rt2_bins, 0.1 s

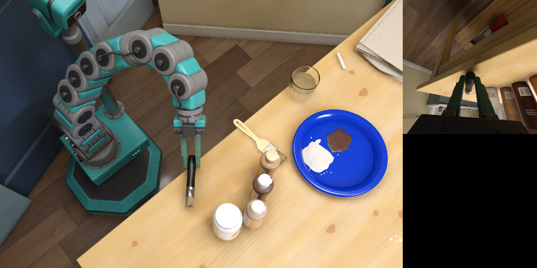R 488 175 934, 50 -43 -76, 68 73 3, 23. Camera 790 12 1945, -32 22 -92, 65 76 -4

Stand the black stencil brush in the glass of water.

0 126 130 138 129 122 132 255
